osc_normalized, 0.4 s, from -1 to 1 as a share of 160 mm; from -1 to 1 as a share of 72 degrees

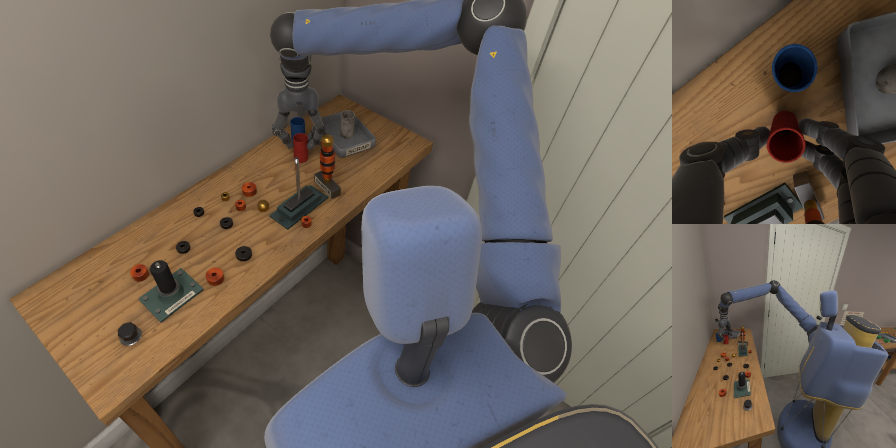R 860 -150 65, 1 0 -100, -22 -98 0, 33, tips 0 -28 176, 15 27 178, -15 28 178. Base. Camera -118 190 881, 60 -28 -75, -41 -91 2

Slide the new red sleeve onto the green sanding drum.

[-0.033, 0.043, 0.219, 0.001, 0.000, 0.024, 0.77, 0.000, 0.000, 0.000, 0.000, -0.006, -0.001, 0.000, -0.006, -0.001, 0.000, 0.000, 0.000]
